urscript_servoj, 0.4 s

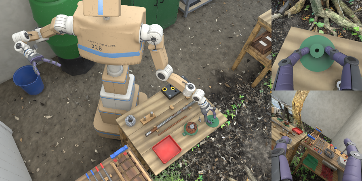R joints -19 48 54 130 -63 39 133, 306 -294 447, 48 87 -7, 80 -41 43, 126, tips 0 -74 146, 0 74 147. L joints 10 13 66 67 0 -41 84, 265 749 21, 31 59 -74, 88 -47 0, 36, tips 0 27 146, 0 -25 147. Torso joints 615. Base. Camera 999 346 1500, -51 -10 -85, -17 99 -1
servoj([-0.3380, 0.8361, 0.9467, 2.2700, -1.0961, 0.6853, 2.3138]) # right
rq_move(0) # right
set_thumb([0.000, -0.074, 0.146]) # right
set_index([0.000, 0.074, 0.147]) # right
servoj([0.1827, 0.2200, 1.1567, 1.1772, 0.0001, -0.7163, 1.4591]) # left
rq_move(183) # left
set_thumb([0.000, 0.027, 0.146]) # left
set_index([0.000, -0.025, 0.147]) # left
set_torso([0.615])
set_base([0.000, 0.000, 0.0000])

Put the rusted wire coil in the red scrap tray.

servoj([-0.3388, 0.8355, 0.9467, 2.2699, -1.0964, 0.6855, 2.3124]) # right
servoj([0.1599, 0.1901, 1.1281, 1.4308, 0.0145, -0.9336, 1.4805]) # left
rq_move(79) # left
set_thumb([0.000, 0.052, 0.146]) # left
set_index([0.000, -0.052, 0.147]) # left
set_base([0.000, 0.000, -0.0001])
